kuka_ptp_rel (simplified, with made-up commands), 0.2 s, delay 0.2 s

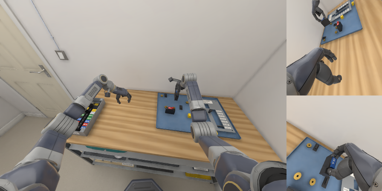R joints 18 57 -17 53 8 -71 11, 705 -319 148, 0 0 -100, 97 -26 0, 38, tips 15 20 124, 24 73 125, 6 73 125, -10 40 60, -21 40 54. L joints 21 69 -58 43 85 -76 -63, 634 117 132, 0 0 -100, -25 97 0, 53, tips 15 -13 125, 24 -80 126, 7 -81 126, -9 -40 66, -21 -39 59. Torso joints 656. Base. Head -3 43. Camera 118 -5 672, 73 -4 -68, -5 -100 0

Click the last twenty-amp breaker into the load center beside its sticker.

R: PTP_REL {A1 -0.07, A2 0.23, A3 0.03, A4 -0.02, A5 0.00, A6 -0.21, A7 0.04}
R: GRIP(24.5)
R: SET_thumb({thumb_x -0.1, thumb_y -6.9, thumb_z 2.0})
R: SET_index({index_x 0.0, index_y 2.1, index_z 1.1})
R: SET_middle({middle_x 0.5, middle_y 4.0, middle_z 1.1})
R: SET_ring({ring_x 0.0, ring_y 0.0, ring_z -0.9})
R: SET_little({little_x -0.2, little_y 0.2, little_z -1.3})
L: GRIP(52.7)
